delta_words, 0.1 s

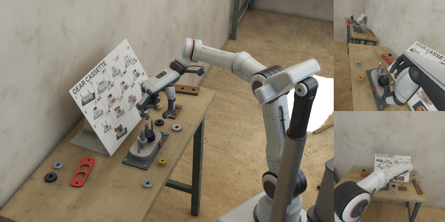R -51 1123 1387, -10 94 -33, -91 -22 -36, 32, tips 22 30 159, 22 103 161, 9 62 103, -14 57 90, -31 55 82. Base. Camera 1246, 0 62 79, 100 1 0

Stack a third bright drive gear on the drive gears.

R right 36 up 1 away 32 cw 3 tipright 1 open 1t500501500i500500500m500500501r500501503l500501502 B500500500
